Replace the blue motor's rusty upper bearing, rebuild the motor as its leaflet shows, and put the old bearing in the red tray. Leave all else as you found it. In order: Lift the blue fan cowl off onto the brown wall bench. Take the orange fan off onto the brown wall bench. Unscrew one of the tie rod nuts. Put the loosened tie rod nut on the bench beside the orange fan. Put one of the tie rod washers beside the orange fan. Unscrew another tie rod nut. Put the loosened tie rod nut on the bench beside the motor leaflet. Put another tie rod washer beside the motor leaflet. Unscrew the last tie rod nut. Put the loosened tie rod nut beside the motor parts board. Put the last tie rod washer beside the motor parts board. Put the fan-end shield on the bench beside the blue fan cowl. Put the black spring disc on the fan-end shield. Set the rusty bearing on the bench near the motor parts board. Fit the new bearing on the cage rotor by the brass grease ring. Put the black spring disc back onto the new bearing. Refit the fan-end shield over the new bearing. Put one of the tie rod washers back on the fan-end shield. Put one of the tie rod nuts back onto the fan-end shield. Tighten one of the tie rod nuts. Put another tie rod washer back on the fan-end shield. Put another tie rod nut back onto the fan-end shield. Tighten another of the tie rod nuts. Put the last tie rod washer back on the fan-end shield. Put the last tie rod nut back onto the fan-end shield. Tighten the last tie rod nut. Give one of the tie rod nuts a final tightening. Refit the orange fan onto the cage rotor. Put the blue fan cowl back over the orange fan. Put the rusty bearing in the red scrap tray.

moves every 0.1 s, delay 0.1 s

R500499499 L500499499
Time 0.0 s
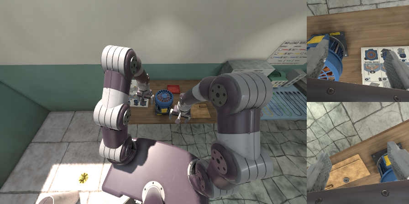C555 R541662328500600499403500526094e547547291 L484662363500600500404500527094e474549322

R500502499 L500502499
R500509499e500510501 L500509499e500510501
R500517499e500518500 L500517499e500518500
R500523499e500523501 L500522498e500523500
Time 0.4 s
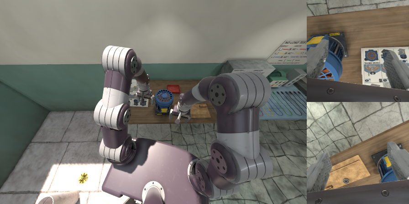C555 R541663328500600499403500526094e547546292 L484663363500600499404500527094e474548323

R500524499e500523502 L500523498e501523501
R500522498e500522500 L500522499e500522501
R500515498e501519496 L500516499e499519498
R500507499 Le499510497
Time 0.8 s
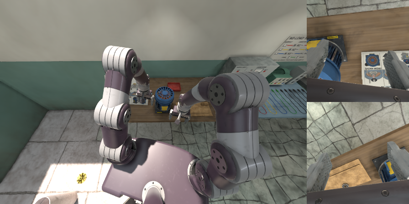C555 R541663328500600499403500526094e547546292 L484663363500600499404500527094e474549323

R500501499 L500500498
hold
hold
hold
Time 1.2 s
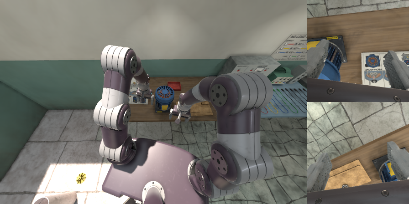C555 R541662328500600499403500526094e547547291 L484662363500600499404500527094e474549322

R514500497500495500486 L513500495501505500486
R529499494501488500500 L527500490501511500500
R545499492501480500500 L543499484500518500500
R556500490500472500500 L553499480500525500500
